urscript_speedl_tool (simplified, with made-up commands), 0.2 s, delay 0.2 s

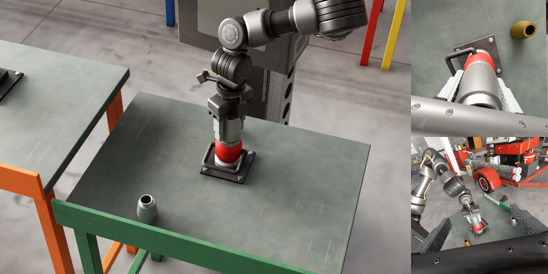R -197 762 1316, 63 32 -71, -75 1 -66, 110. L 60 1103 1156, 0 100 0, 77 0 64, 58. Camera 1229, 0 70 72, 100 0 0

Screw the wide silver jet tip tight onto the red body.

right: speedl(in_tool([0.000, 0.000, 0.000, 0.00, 0.00, 0.00]), a=5)
right: rq_move(0)
left: speedl(in_tool([0.000, 0.000, 0.000, -0.02, 0.03, 1.94]), a=5)
left: rq_move(143)
